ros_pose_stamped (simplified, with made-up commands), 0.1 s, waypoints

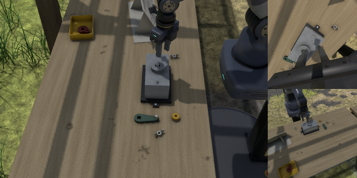R 421 51 151, 1 0 -100, -63 -78 -1, 39. Base. Camera 471 964 958, 5 -66 -75, -100 -6 -1
pose: {position: {x: 0.4209, y: 0.0513, z: 0.1514}, orientation: {x: -0.943, y: 0.333, z: -0.005, w: 0.003}}
gripper: {position: 0.0393}
base: {forward: 0.0000, left: 0.0000, turn_left: 0.000}

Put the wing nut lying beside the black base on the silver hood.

pose: {position: {x: 0.3984, y: 0.0028, z: 0.1267}, orientation: {x: -0.721, y: 0.693, z: -0.005, w: 0.001}}
gripper: {position: 0.0358}
base: {forward: 0.0005, left: 0.0000, turn_left: 0.001}
